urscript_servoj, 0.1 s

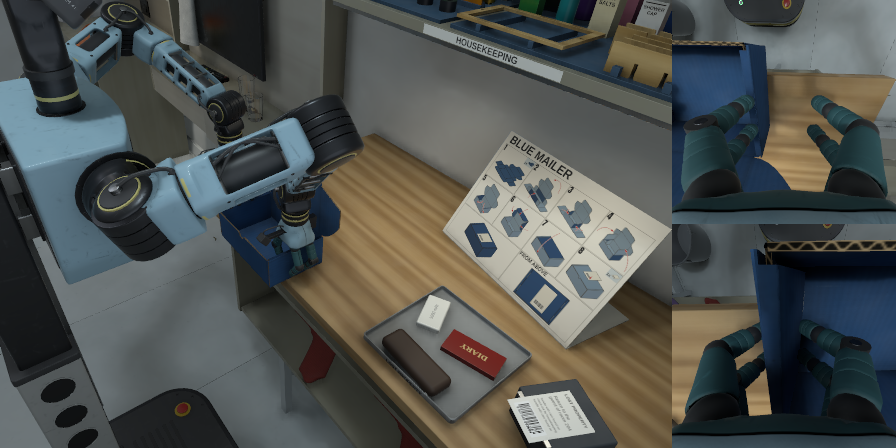R joints 112 18 -142 108 -78 42 165, 407 -103 875, 0 2 -100, 0 100 2, 23, tips 19 -17 129, 19 22 130, -19 22 130, -19 -17 129. L joints 109 44 -124 119 -87 62 161, 401 148 940, 0 -5 -100, -1 100 -5, 58, tips 19 36 131, 19 -39 131, -19 -39 131, -19 36 131. Torso joints 747. Base. Camera -59 -806 1642, 51 61 -61, 79 -61 4
servoj([1.9582, 0.3200, -2.4709, 1.8909, -1.3623, 0.7286, 2.8718]) # right
rq_move(202) # right
set_thumb([0.019, -0.017, 0.129]) # right
set_index([0.019, 0.022, 0.130]) # right
set_middle([-0.019, 0.022, 0.130]) # right
set_ring([-0.019, -0.017, 0.129]) # right
servoj([1.8971, 0.7658, -2.1728, 2.0685, -1.5197, 1.0873, 2.8014]) # left
rq_move(122) # left
set_thumb([0.019, 0.036, 0.131]) # left
set_index([0.019, -0.039, 0.131]) # left
set_middle([-0.019, -0.039, 0.131]) # left
set_ring([-0.019, 0.036, 0.131]) # left
set_torso([0.747])
set_base([0.000, 0.000, 0.0000])

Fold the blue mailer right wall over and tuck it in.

servoj([1.9572, 0.3194, -2.4726, 1.8886, -1.3620, 0.7311, 2.8685]) # right
rq_move(237) # right
set_thumb([0.019, -0.012, 0.127]) # right
set_index([0.019, 0.006, 0.125]) # right
set_middle([-0.019, 0.007, 0.125]) # right
set_ring([-0.019, -0.005, 0.124]) # right
servoj([1.8915, 0.7532, -2.1796, 2.0607, -1.5276, 1.0920, 2.8085]) # left
rq_move(156) # left
set_index([0.019, -0.032, 0.131]) # left
set_middle([-0.019, -0.033, 0.131]) # left
